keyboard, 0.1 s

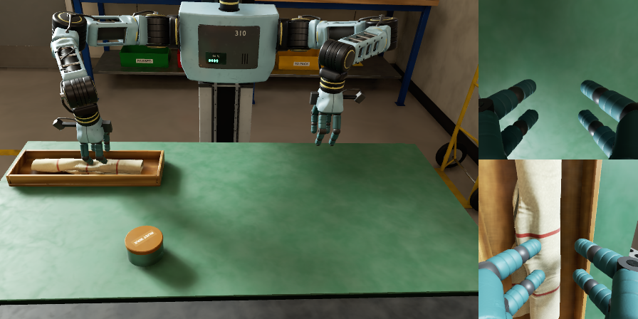R -366 651 980, -1 97 26, -5 -26 96, 33, tips 19 -25 131, 19 24 131, -19 24 131, -19 -23 130. L 249 564 977, 0 100 0, 4 0 -100, 44, tips 18 30 131, 19 -30 131, -19 -30 131, -19 31 131. Base. Camera 706, 2 56 83, 100 -4 0

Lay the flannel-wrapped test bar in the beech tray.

R> r1 w5 x1 L> d1 x1
